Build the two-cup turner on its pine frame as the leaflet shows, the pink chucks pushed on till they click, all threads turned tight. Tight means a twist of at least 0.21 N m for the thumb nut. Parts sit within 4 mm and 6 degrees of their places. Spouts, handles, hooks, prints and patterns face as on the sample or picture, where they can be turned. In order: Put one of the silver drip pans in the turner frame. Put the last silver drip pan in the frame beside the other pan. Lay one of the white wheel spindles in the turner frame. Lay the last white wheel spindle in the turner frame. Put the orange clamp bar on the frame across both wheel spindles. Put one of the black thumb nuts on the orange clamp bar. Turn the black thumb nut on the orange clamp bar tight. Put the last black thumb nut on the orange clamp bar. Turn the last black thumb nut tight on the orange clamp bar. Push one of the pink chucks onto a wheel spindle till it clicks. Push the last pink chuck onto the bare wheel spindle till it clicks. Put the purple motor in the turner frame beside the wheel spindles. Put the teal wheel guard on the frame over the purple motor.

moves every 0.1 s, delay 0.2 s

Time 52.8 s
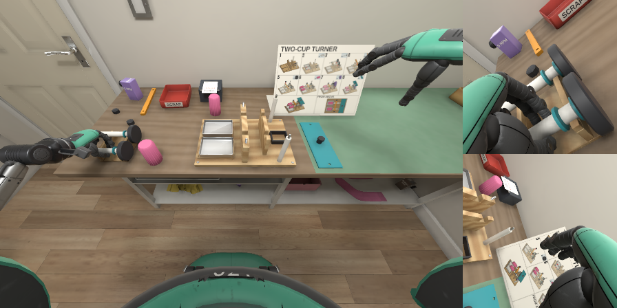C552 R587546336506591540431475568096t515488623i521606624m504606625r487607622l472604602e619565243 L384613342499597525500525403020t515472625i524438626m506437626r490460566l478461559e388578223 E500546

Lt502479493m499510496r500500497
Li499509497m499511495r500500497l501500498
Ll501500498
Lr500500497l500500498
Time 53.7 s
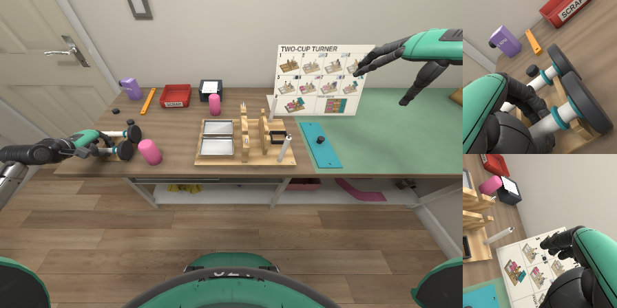C552 R587546336506591540431475568096t515488623i521606624m504606625r487607622l472604602e619565243 L384613342499597525500525403015t515469624i523438625m507439626r490460559l479461554e388579223 E500546

L500474501r499499499l500499499
L505466502
L512458505
L522455506r500498499l500499499
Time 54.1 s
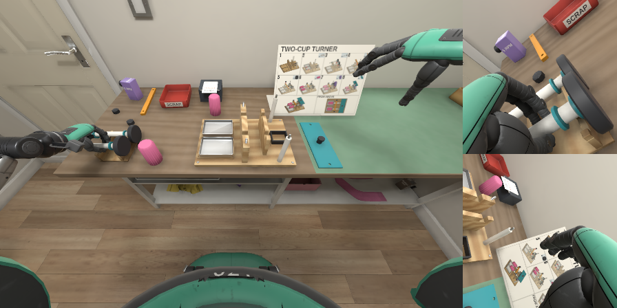C552 R587546336506591540431475568096t515488623i521606624m504606625r487607622l472604602e619565243 L384605342499597525500525403015t515469624i523438625m507439626r490459557l478459552e386577223 E500546

L532458506
L540464506
L546469505
L549474505
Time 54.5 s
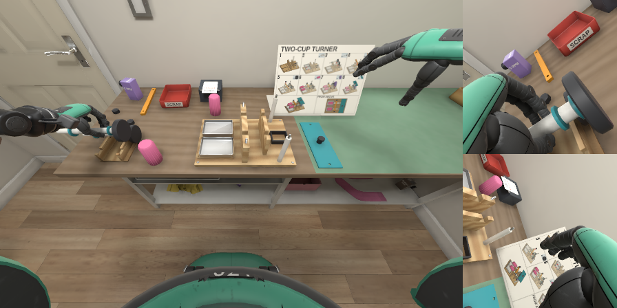C552 R587546336507591540431475568096t515488623i521606624m504606625r487607622l472604602e619565243 L394588345499597525500525403015t516469624i523438625m507439626r490457556l478458551e383573228 E500546

L551478504
L552481504
L553484503
L554486503501500499500
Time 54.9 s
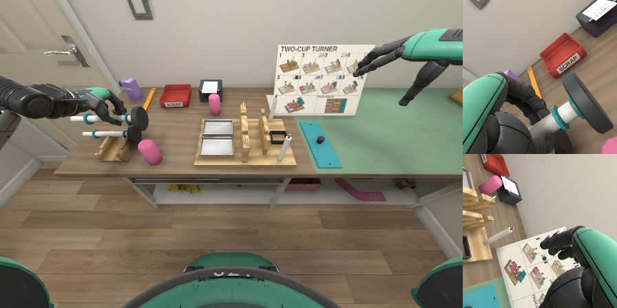C552 R587546336507591540431475568096t515488623i521606624m504606625r487607622l472604602e619564243 L414578347499597525500525403015t516469624i523438625m507439626r490457556l478458551e382569238 E500546

L555488503
L556490503
L556492503
L556494503
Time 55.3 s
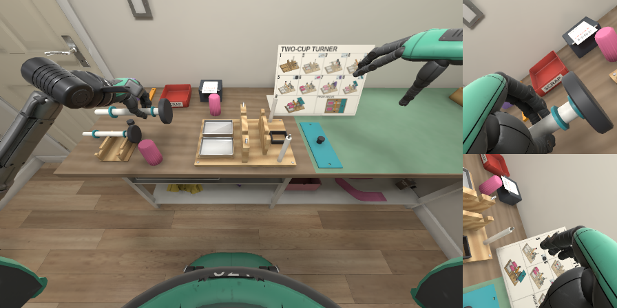C552 R587546336507591540431475568096t515488623i521606624m504606625r487607622l472604602e619564243 L436573348499597525500525403015t516469624i523438625m507439626r490457556l478458551e387571252 E500546

L555495502
L555497502
L556498502
L556500502
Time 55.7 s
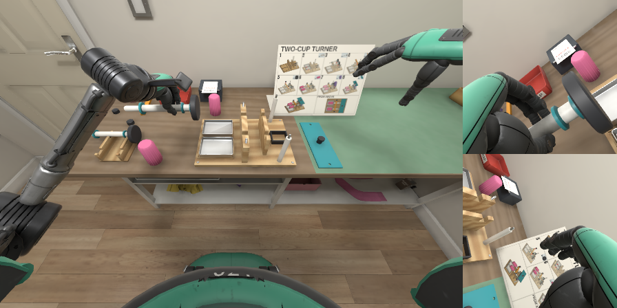C552 R587546336507591540431475568096t515488623i521606624m504606625r487607622l472604602e619564243 L459570349499597525500525403015t516469624i523438625m507439626r490457556l478458551e400575268 E500546

L555502501
L555504501
L555506501
L555508501500500499500
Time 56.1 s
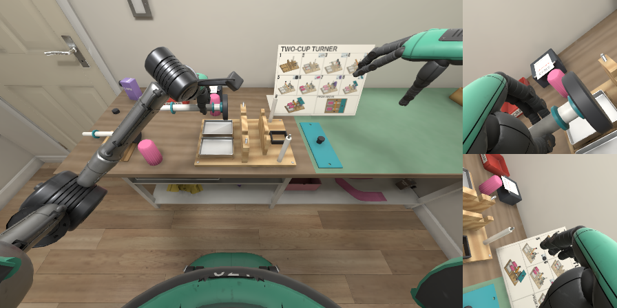C552 R587546336507591540431475568096t515488623i521606624m504606625r487607622l472604602e619564243 L482571350499597525500525403015t516469624i523438625m507439626r490457556l478458551e417577279 E500546

L554511501
L553514500e537497508
L551519500e535497505
L545525500
